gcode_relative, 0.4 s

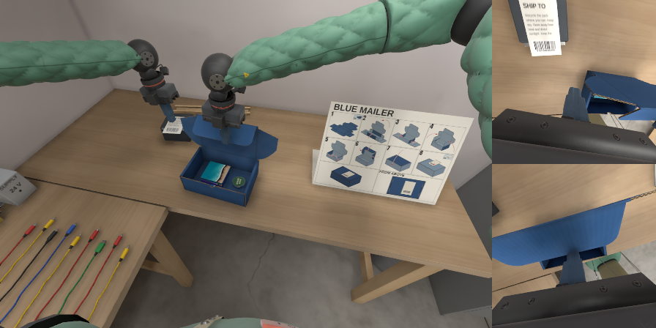R 635 85 211, 0 0 -100, -31 -95 0, 0. L 758 292 196, -5 -16 -99, -30 -94 17, 0. Base. Head 2 48. Camera 142 7 656, 66 2 -75, 3 -100 0

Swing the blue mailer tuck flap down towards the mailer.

T1 G91 G1 X-56.3 Y-0.2 Z12.6 A0.3 B-0.2 C0.0 S0.3
T2 G91 G1 X0.8 Y0.3 Z-0.6 A0.0 B0.0 C0.0 S0.3
